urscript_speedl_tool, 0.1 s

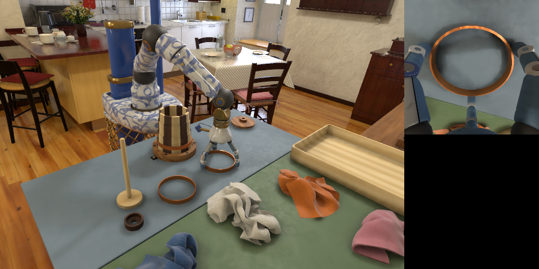R 87 579 846, 0 100 -1, 79 1 62, 137, tips 0 -77 147, 66 38 147, -67 38 147. Base. Camera 598, 2 49 87, 100 -4 0

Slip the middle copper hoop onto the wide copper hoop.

speedl(in_tool([0.000, 0.000, 0.000, 0.00, 0.00, 0.00]), a=5)
rq_move(42)
set_thumb([0.000, 0.000, 0.000])
set_index([-0.013, -0.007, -0.001])
set_middle([0.016, -0.008, 0.000])
set_base([0.000, 0.000, 0.00])
